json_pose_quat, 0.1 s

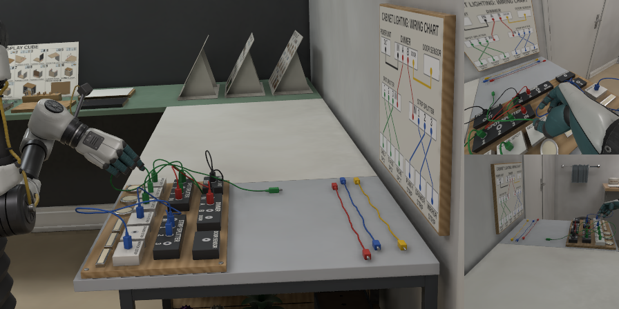R 266 -412 955, 48 -52 -71, -72 -69 2, 11, tips 15 28 124, 15 66 125, 6 44 74, -10 41 66, -21 39 60. Base. Camera -1235 -674 1363, 97 2 -25, 1 -100 -6
{"arm": {"position": [0.266, -0.412, 0.955], "rotation": [0.157, 0.852, -0.362, 0.346], "gripper": 0.011, "thumb": [0.015, 0.028, 0.124], "index": [0.015, 0.066, 0.125], "middle": [0.006, 0.044, 0.074], "ring": [-0.010, 0.041, 0.066], "little": [-0.021, 0.039, 0.060]}, "base": [0.000, 0.000, 0.000]}

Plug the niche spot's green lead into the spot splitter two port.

{"arm": {"position": [0.280, -0.438, 1.015], "rotation": [0.183, 0.846, -0.320, 0.385], "gripper": 0.012, "thumb": [0.014, 0.028, 0.124], "index": [0.015, 0.065, 0.125], "little": [-0.021, 0.039, 0.059]}}
